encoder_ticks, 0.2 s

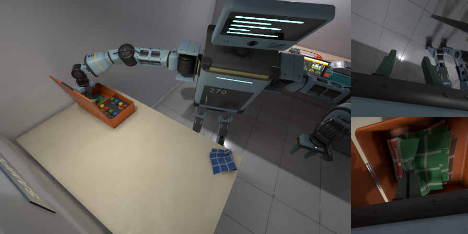R joints 109 97 -119 38 117 -70 48, 151 -865 76, 3 -2 -100, -93 37 -3, 3. L joints 79 84 -61 129 -93 93 34, 336 389 150, -6 2 -100, -18 -98 0, 54. Torso joints 448. Base. Camera 851 -185 831, -66 -8 -74, -19 98 6
3294,3151,689,2484,3378,1256,2595,3,2948,3002,1354,3519,993,3103,2437,54,448,0,0,2048

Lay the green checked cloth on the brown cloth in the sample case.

3295,3152,682,2486,3389,1265,2593,0,2947,3002,1354,3518,992,3103,2437,54,448,0,0,2048
